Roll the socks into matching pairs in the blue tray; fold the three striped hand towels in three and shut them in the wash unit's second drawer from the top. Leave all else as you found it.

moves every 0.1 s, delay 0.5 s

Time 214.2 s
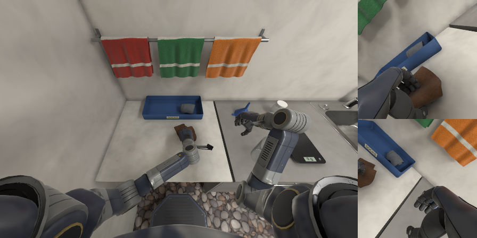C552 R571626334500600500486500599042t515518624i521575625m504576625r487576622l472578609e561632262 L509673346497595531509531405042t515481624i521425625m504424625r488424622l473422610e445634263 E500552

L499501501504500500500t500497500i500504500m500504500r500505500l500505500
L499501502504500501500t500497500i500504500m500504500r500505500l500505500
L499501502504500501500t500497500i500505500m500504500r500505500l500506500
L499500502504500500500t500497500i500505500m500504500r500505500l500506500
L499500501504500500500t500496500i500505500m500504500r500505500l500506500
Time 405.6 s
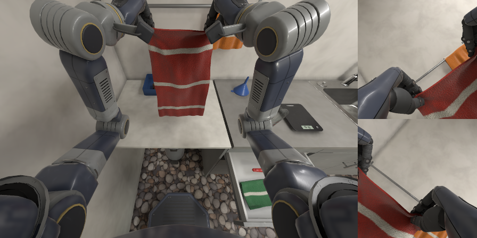C552 R518532362479567571481426564000t515540625i522551626m504551626r487547622l473548609e561589313 L472532362521567571481574436000t515462625i521449626m502452625r487453622l472451609e436591313 E500552

R499501529498501500500 L501501530498499501500
R499501530498500500500 L501501530498500501500
R500501529498500499500 L501501529498500500500
R500502527498501499500 L501502527498499500500
R500503525498501499500 L500503525498499501500
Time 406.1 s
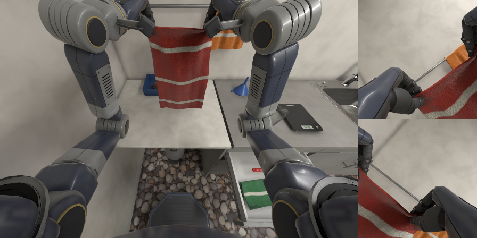C552 R518532368480568570481427565000t515540625i522551626m504551626r487547622l473548609e561588313 L473532368520568570481573434000t515462625i521449626m502452625r487453622l472451609e436590313 E500552

R500503524498501499500 L500503524498499501500
R499503522498500500500 L501504522498499501500
R499504520498500500500 L501504520498500501500
R500504518497501499500 L501504517498500500500
R500505516497501499500 L501505515498499500500
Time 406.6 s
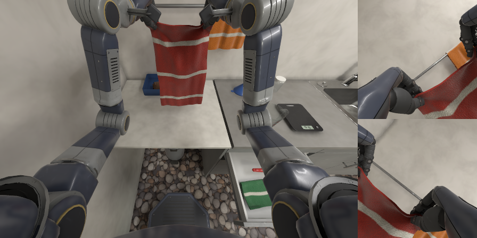C552 R518533385481572567481430569000t515540625i522551626m504551626r487547622l473548609e559585314 L473533385519572567481569431000t515462625i521449626m502452625r487453622l472451609e437587315 E500552

R500505513498501499500 L500505514498499501500
R500505511498501499500 L500506512497499501500
R499506510498500500500 L500506509
R499507508498500500500 L500506507498500501500
R500507505497501499500 L500507506497500501500
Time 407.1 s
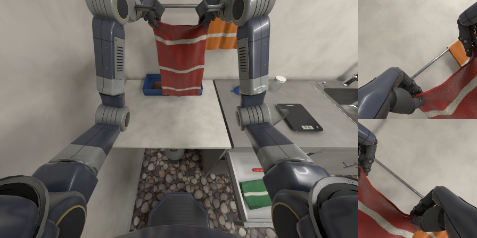C553 R517536397483576563480435573000t515540625i522551626m504551626r487547622l473548609e557581316 L474536397517576563480566427000t514462625i521449626m502452625r487453622l472451609e439583316 E500552

R500506503 L501506503497499501500
R500507501498500499500 L500507501
R500508499497500499500 L500508499498500500500
R500510497 L500511497498500500500
R499513496498500500500 L500513496498500501500
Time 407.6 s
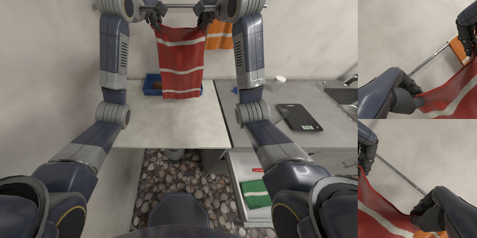C553 R517540405485579559480439577000t514540625i522551626m504551626r487547622l473548609e556579317 L474540405515579559480561423000t514462625i521449626m502452625r487453622l472451609e440580317 E500552

R500515495498500500500 L500515495498500501500
R500515494498500499500e505508497 L500515494498500501500
R500517493498500499500 L500517493498500500500
R500517492498500500500 L500517492498500500500
R500518489498500500500 L499518489497499500500
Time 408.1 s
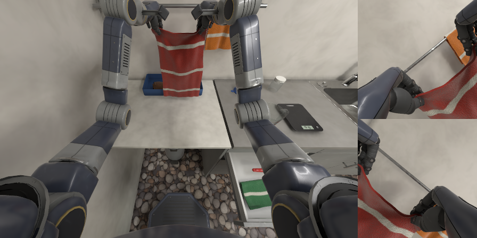C553 R517545405486582556480443579000t514540625i522551626m504551626r487547622l473548609e556581316 L474545405514582556480558421000t514462625i521449626m502452625r487453622l472451609e440583316 E500552

R501519486497501500500 L499519486497499500500
R500520481497501501500 L500520482498500500500
R500521477498500501500 L500521478498500499500
R500522475498500500500 L500522474497500499500
R500522473497500500500 L500522472497500500500e494521487
